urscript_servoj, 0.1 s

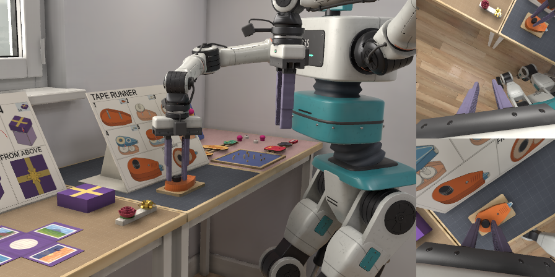R joints 82 11 -96 74 -95 80 153, 504 -27 44, 0 0 -100, -100 -1 0, 32. L joints -20 120 32 126 -62 80 -145, 340 299 247, 0 0 -100, -20 -98 0, 38. Torso joints 304. Base. Camera 800 1308 423, -27 -94 -19, -96 27 2
servoj([1.4343, 0.2002, -1.6813, 1.2946, -1.6645, 1.4001, 2.6711]) # right
rq_move(192) # right
servoj([-0.3542, 2.0995, 0.5502, 2.1935, -1.0855, 1.3983, -2.5258]) # left
rq_move(179) # left
set_torso([0.304])
set_base([0.000, 0.000, 0.0000])

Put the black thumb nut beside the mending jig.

servoj([1.4302, 0.1999, -1.6749, 1.2938, -1.6700, 1.4049, 2.8716]) # right
rq_move(231) # right
set_base([0.000, 0.000, 0.0003])
